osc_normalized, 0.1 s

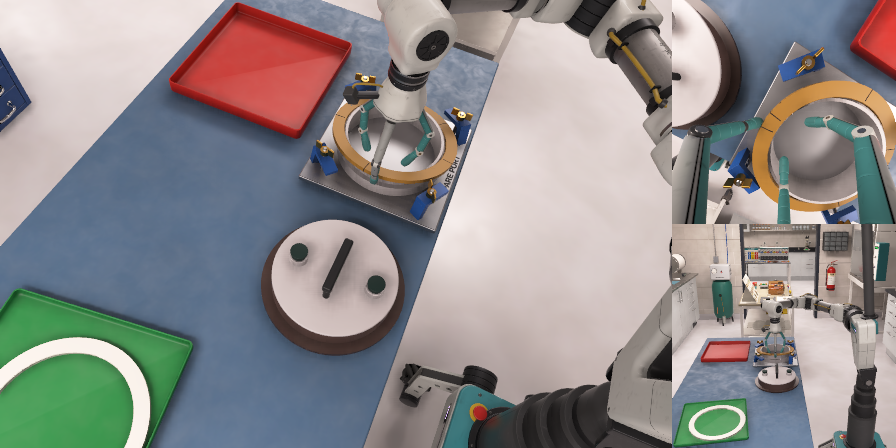R 516 -239 73, 0 0 -100, 3 -100 0, 72, tips 0 -43 200, 37 21 200, -37 21 199. Base. Camera 421 351 794, 14 -51 -85, -90 -41 10

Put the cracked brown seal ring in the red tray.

[0.001, 0.019, -0.001, 0.000, 0.000, 0.000, 0.18, 0.000, 0.000, 0.000, 0.000, 0.000, 0.000, 0.000, 0.000, 0.000, 0.000, 0.000, 0.000]
